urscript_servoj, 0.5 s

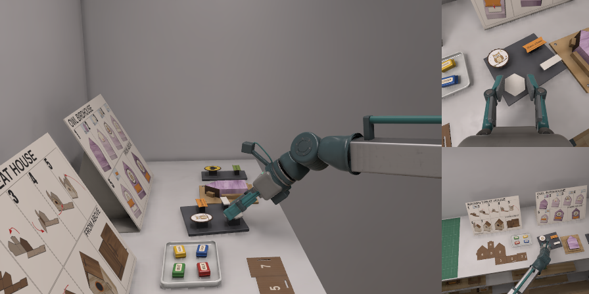R joints -44 83 179 157 28 -40 142, 681 710 45, 28 70 -66, 93 -37 0, 44. Torso joints 623. Camera -326 796 442, 97 -5 -24, -6 -100 0
servoj([-0.7710, 1.4474, 0.179, 0.157, 0.4926, -0.7010, 2.4710])
rq_move(139)
set_torso([0.623])

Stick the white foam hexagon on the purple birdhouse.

servoj([-0.7692, 1.4478, 0.180, 0.158, 0.4939, -0.7025, 2.4689])
rq_move(149)
